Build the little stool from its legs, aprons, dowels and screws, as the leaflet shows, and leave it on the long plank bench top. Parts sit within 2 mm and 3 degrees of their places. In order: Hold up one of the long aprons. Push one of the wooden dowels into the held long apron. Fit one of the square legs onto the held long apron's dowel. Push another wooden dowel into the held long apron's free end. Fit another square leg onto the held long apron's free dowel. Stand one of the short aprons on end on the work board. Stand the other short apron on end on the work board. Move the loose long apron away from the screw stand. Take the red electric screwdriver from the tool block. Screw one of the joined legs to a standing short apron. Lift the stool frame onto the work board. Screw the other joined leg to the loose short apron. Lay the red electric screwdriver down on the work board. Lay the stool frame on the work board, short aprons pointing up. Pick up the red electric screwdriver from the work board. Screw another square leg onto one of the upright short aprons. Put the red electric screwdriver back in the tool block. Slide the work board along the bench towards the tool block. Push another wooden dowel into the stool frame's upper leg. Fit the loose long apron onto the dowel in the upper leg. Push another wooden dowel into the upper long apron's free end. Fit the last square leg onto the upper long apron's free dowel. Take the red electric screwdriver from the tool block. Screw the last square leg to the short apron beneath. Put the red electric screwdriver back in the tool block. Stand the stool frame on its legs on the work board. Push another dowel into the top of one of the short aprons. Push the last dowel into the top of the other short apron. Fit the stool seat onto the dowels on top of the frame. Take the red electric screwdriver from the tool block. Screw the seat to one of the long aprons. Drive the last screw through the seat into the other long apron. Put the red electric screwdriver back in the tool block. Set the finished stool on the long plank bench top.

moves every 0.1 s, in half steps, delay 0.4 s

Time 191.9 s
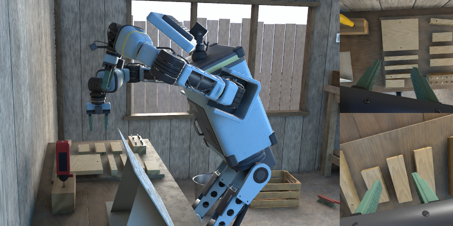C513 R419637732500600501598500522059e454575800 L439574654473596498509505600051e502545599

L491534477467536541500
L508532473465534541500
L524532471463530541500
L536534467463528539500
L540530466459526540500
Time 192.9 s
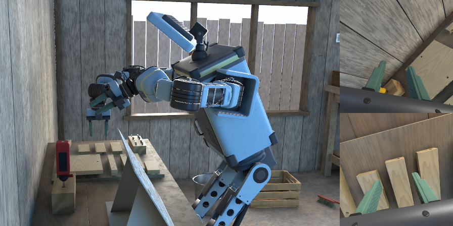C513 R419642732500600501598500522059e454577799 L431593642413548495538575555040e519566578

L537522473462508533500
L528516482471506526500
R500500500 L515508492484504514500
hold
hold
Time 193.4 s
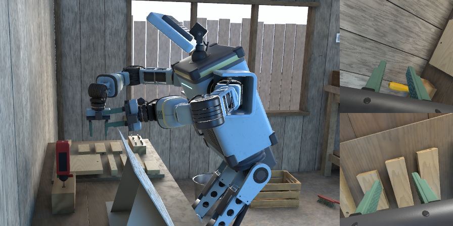C513 R419642732500600501598500522059e454577800 L443601633401513495512598514040e536578570

hold
R502518498
R503536496498498500500
R505546495
R502546498
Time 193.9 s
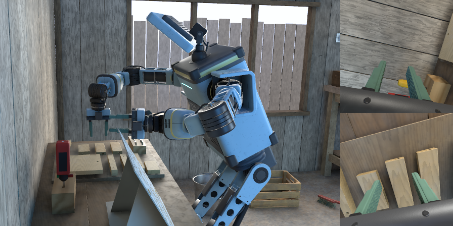C513 R419642732500600501598500522059e454577799 L447603631400501498501600500040e541582569

R502542500
R500536500e499510494
R500520500
hold
hold
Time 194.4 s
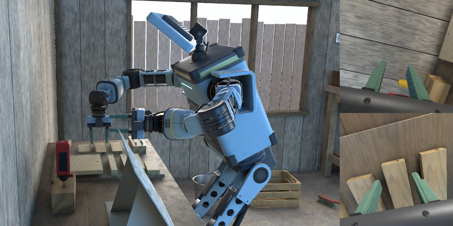C513 R420652731500600500597500522059e454581799 L447603631400501497501600500040e541582569

R500500500500500500474
hold
hold
hold
hold
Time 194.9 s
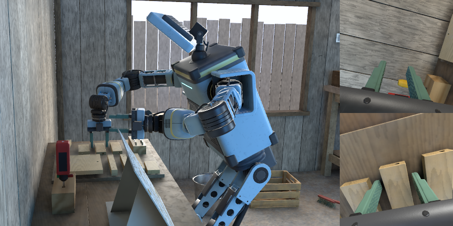C513 R420655731500600500597500522058e454583798 L447603631400501497501600500040e541582569

hold
hold
hold
hold
R500474500 L499508534500498502500e452508516
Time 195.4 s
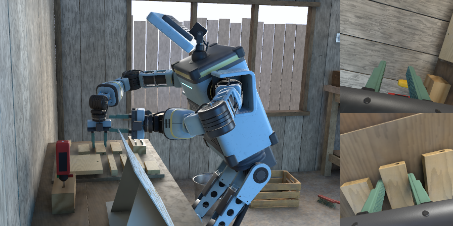C513 R420655731500600500597500522044e454583798 L447603631400501497501600500040e541582569

R501446496 L498518573500494502500e402522535
R503428475500502500500 L496526603500492500500e369540560
R512426450500504498500 L495530618500492498500e362556585
R518426423500504500500 L496530622498492500500e369562606
R524432406500506500500 L498530619500492502500e387562618
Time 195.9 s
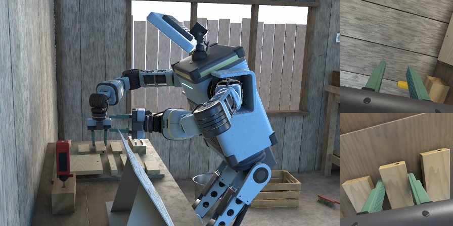C513 R420652731500600500597500523044e454582798 L447604636400500496499600500040e538582570

R525438400500506500500 L498526605500492500500e414554612
R525436398500506500500 L497522587500494500500e440544595
R525436400500506500500 L499512551
R527438402498506500500
R523444412
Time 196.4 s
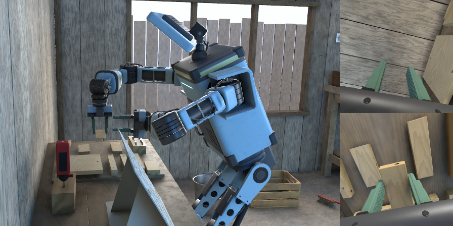C513 R424633713500600500598500518044e451573788 L446612667401499489499600500040e504596593

R519456429500504500500
R509476460
R502492488
hold
hold
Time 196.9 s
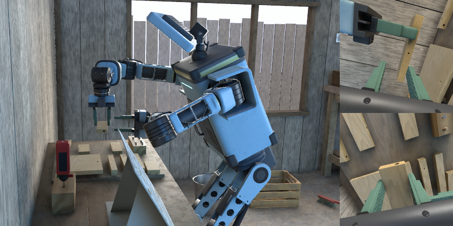C513 R431616686500600500599500513044e450564761 L446614675401499487499600500040e496602606

L477506495
L456512490
R500500500 L444512489
L442506492e496486499
L445500493502498498500e492484501
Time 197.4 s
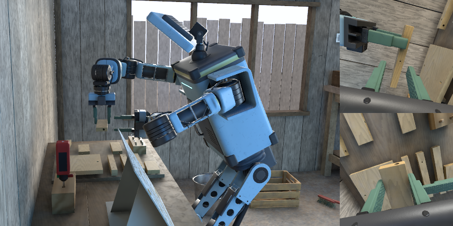C513 R432615684500600500599500513044e451564759 L446614676401499487499600500040e496602606

L453500494e494488503
L471500496500500500500
hold
hold
L502500502500500500460
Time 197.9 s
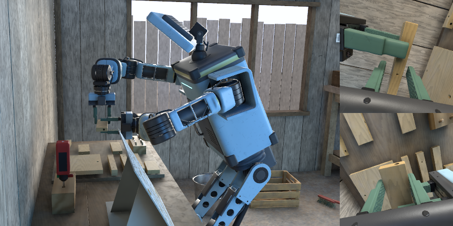C513 R432615684500600500599500513044e451564759 L430616673401500486500600501040e495599606

hold
hold
hold
hold
hold
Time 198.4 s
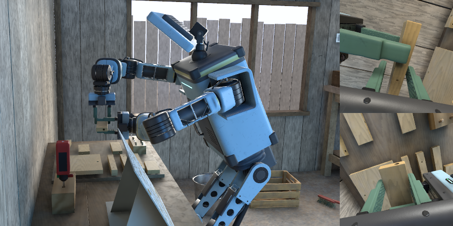C513 R432615684500600500599500513044e451564759 L429616673401500486500600500032e495599606

hold
hold
R500500500500500500521
hold
L500500500
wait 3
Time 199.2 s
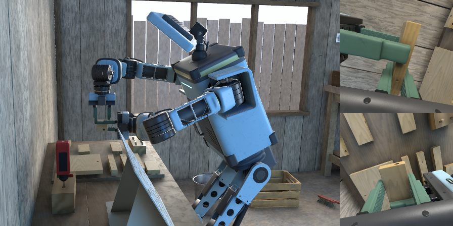C513 R432615684500600500599500513044e451564759 L429616673401500486500600500015e495599606

R500488500
R500466500
R505456507
R513462524
R526488547500498500460
R541522569500496500460
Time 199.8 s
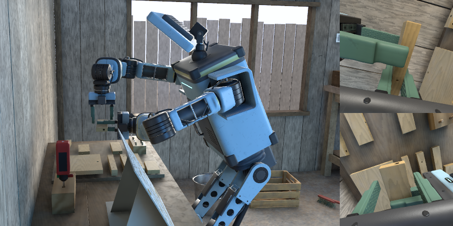C513 R432613684500600500599500513065e451563759 L429616673401500486500600500015e495599606

R550546584500494500462 L500500500508500501500
R554554590 L500500500525500503500
R554554588500496498500 L500500500541502505500
R554552588502494498500e512520587 L500500500555502507500e516532496
R552552588502494500500 L500500500566500509500
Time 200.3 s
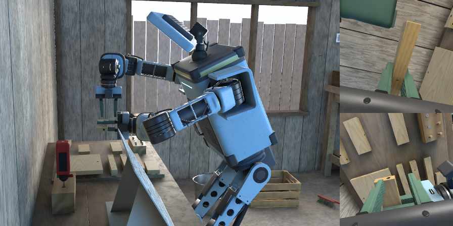C513 R439611696499600500599501515038e450561770 L429616673401500486500600501015e495599606

R552552588 L500498502568500509500e518538502
R549548582500496500500 L500500502568500509500
R544542571 L500500502568502509500e521536503
R531530548502498498500 L500502500568500509500
R515514520502498498500 L500498500568500509500e521534505
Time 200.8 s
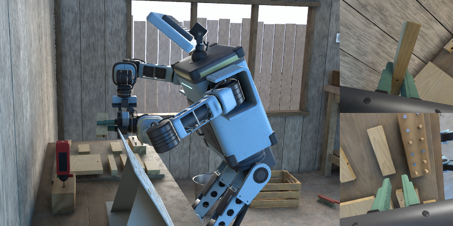C513 R453625720499600500598501520022e453567795 L429616673401501487494588546015e499607605

R503502504 L500500500568500509500
L500498500568502509500e521534507
L500500500560502508500
R500500500 L500498500547500508500
L500500502531500504500
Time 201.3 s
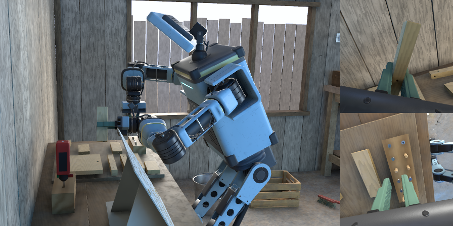C513 R461633733500600500598500522022e458572810 L428616673401501487488543590015e505617606

L500502500514500502500
Le498496498
hold
hold
hold
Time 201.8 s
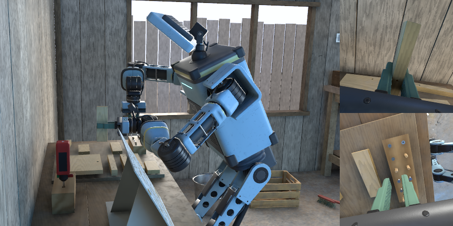C513 R461633733500600500598500522022e458572810 L428616673401500487487500599015e510625608

R500516502
R500534502
R500544502
R500544502
R500540502
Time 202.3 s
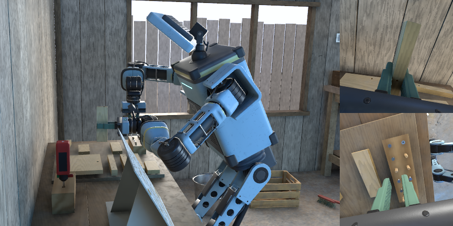C513 R461634733500600500598500522022e458573810 L428616673401500487487500599015e509624608

R500534500
R500520500
hold
R500500500
R500500500500498500478
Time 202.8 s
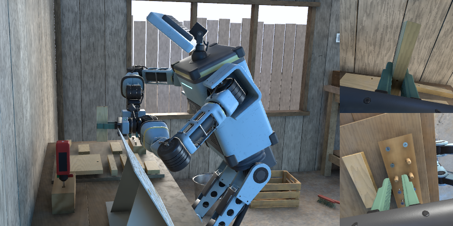C513 R461644733500600500598500522022e458578810 L428616673401500487487500599015e509624608

hold
hold
hold
hold
hold
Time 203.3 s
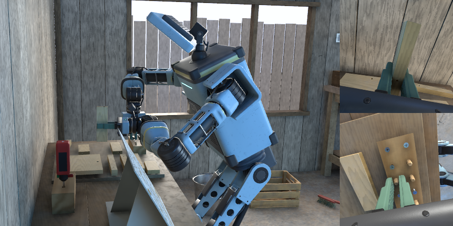C513 R461646733500600500597500523006e458579809 L428616673401500487487500599015e509624608

R500474500e500482502 L502500500
R500448498e498464502
R494424487500504500500
R489412475500506500500
R480402458500508500500
R475402449500510500500 L500502500
R474400443502510500500
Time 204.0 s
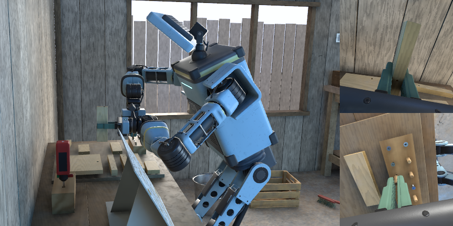C513 R460640733499600500597500523006e458576810 L429616673401500487487500599015e509624608

R474400443502510500500e488442439
R474402443500510500500e492442439
R472402441500510500500e498442440
R471410433500512500500e498450426
R468418424500512502500
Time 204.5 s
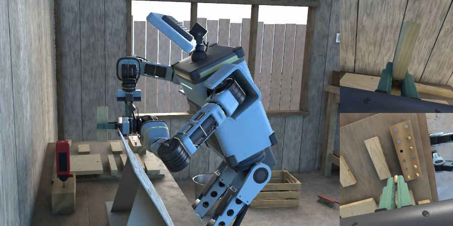C513 R455612720500600500599500514006e454560796 L429616673401500487487500599015e509624608

R462440410500512502500
R456462399500512500500
R454488397500510500500
R454504399498510502500
R463510416498508502500
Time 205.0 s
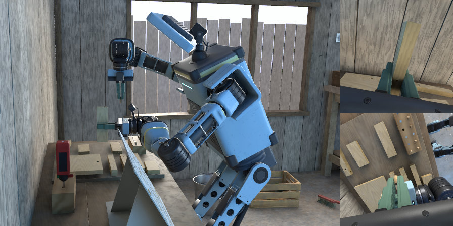C513 R448590705500600501600500505006e453549780 L429616673401500487487500599015e509625608

R471510437498506502500
R484506468
R493504491
R498502500
hold
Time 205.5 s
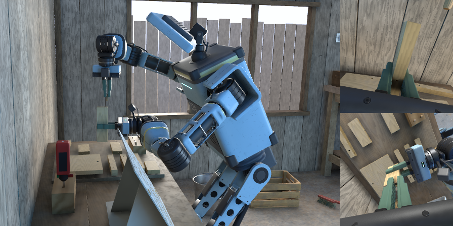C513 R437585679501600501600499495006e456547751 L429616673401500487487500599015e509625608

hold
hold
R503512496
R505524493502500502500
R505524495
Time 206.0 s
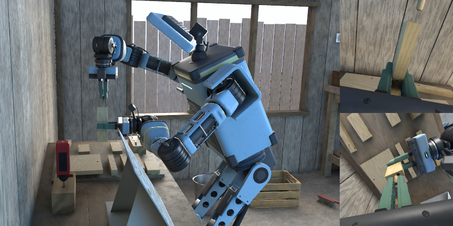C513 R435586675500600500600500494006e458548747 L429616673401500487487500599015e509625608

R502516500
R500514502
R500518502
R500526500 L500498500500500500500
R500532500
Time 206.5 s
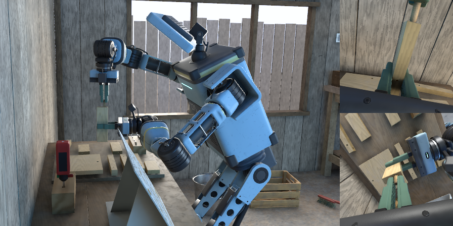C513 R436590674499600501600501494006e457549746 L429616673401500487487500599015e509625608

R500536500
R500540502
R500534502
hold
R500512500
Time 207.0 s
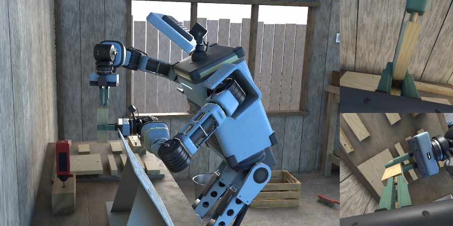C513 R436594674499600500600501494006e456552747 L429618673401501487487500599015e510625608

R500498502
R500488502
R500486502
R500490500
R500494500
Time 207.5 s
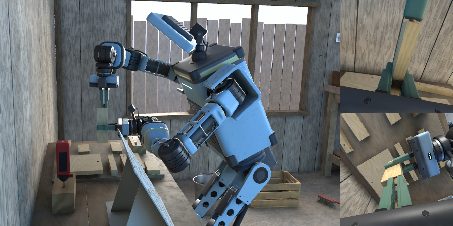C513 R436594674499600500600501494006e456552747 L429617673401500487487500599015e510625608

hold
hold
R500496500500500500514 L509512462
R500492500 L517514427e546484435
R498472502 L521514402e560476419
R503464496498498498518 L522508406500500498500e562470423
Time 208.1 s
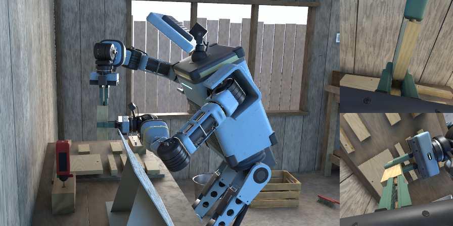C513 R436592674499600501600501494006e457551747 L429615673401500488488500599015e509624608

R512506482492494497500 L520506407e565468427
R516562468486488498500 L520504407e568462433
R519602459482484498500 L520506407e570460436
R521610457480484499500 L520502407e571456444
R523614459479484497500 L518504411500500498500e570456452
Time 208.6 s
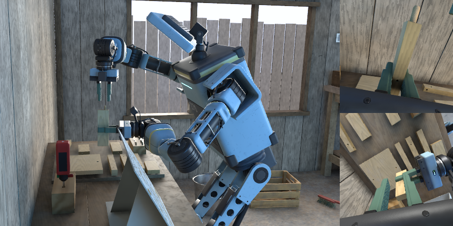C513 R436587673499600499600501495038e457549746 L433616653401500488488501599015e524618589

R523612459479484497500 L518500421e561458462
R523614459479484497500 L510502452e536474479
R523612459479484497500 L504502483
R519598463482486498500
R516582472484490498500
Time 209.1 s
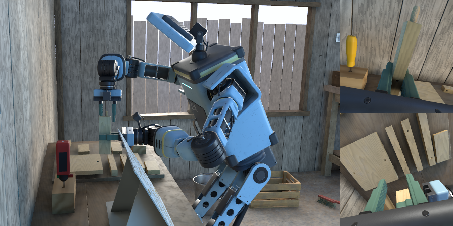C513 R441611663502599484600499508038e454563748 L438617631401501488488501599015e539608577

R510546483490494499500
hold
hold
hold
R498518502
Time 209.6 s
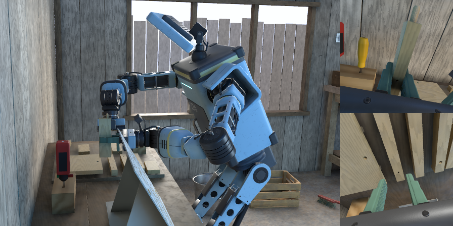C513 R446638653507595468598500521038e453582747 L439617625401501488488501599015e544605574

R501538504
R501550504e502520502
R500548502e504518499
R502544500
R502538500
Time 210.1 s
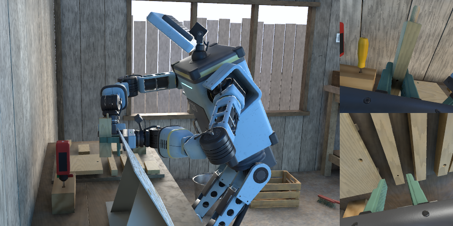C513 R447644653507594467598500522038e454586747 L439617625401501488488501599015e544605574

R500524500
hold
hold
R502500500498500500474
hold
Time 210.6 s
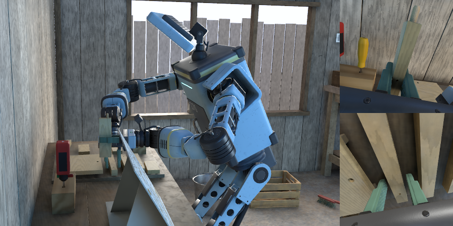C513 R447655653507594467598500522038e455590746 L439617625401501488488501599015e544605574

hold
hold
hold
hold
hold
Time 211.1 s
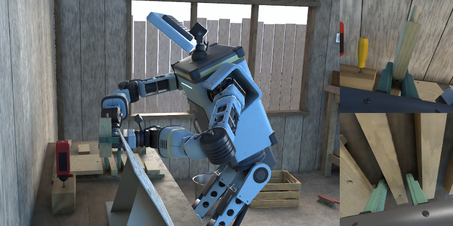C513 R447655653507594466598500522038e455591747 L439617625401501488488501599015e544605574

hold
R498470500
R498442502500504498500
R495432505498522488500 L500498500
R495442507497540474500
R491454507496550468500
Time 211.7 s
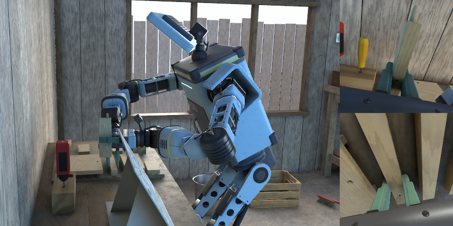C513 R447653653507594466598500522023e454590747 L439617625401501488488501599015e544605574

R491468507494552467500
R491472507494554467500
R489474508495554464500
R489472508497552464500
R491474507497550462500
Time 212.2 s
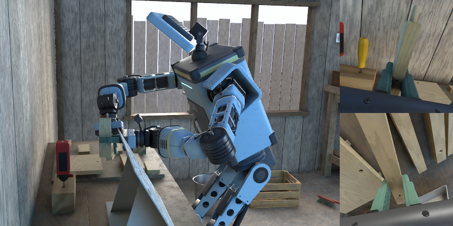C513 R445639654513591460598482492023e453585751 L439617625401501488488501599015e544605574

R491474507499550460500
R491474507499548460500
R489472508501548460500
R491474507500546458500
R489474508502546453500
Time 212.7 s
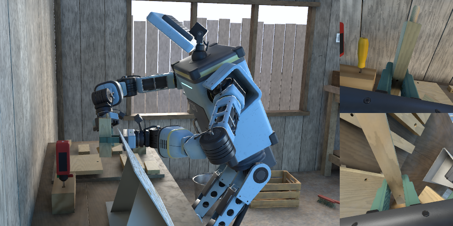C513 R442632656521583448572451451023e451587759 L439617625401501488488501599015e544605574

R489474508502544453500e499498520
R489472508502542453500
R489470510504542453500
R491472509506540451500
R491472507505538449500
